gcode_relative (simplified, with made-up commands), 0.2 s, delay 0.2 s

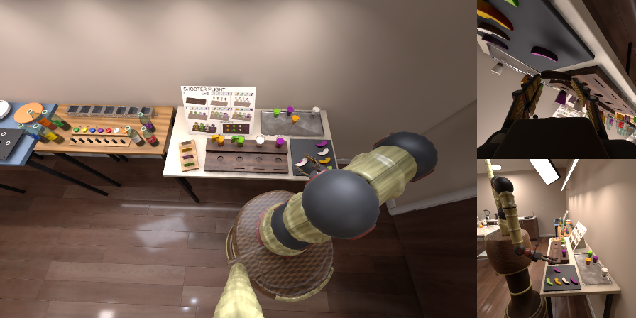R 303 -328 87, 81 -2 -59, -25 89 -38, 70. Camera 29 162 1024, 41 -16 -90, -37 -93 0

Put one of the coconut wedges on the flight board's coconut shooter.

G91 G1 X24.6 Y22.5 Z16.1 A-14.0 B-0.8 C11.0 S68.0
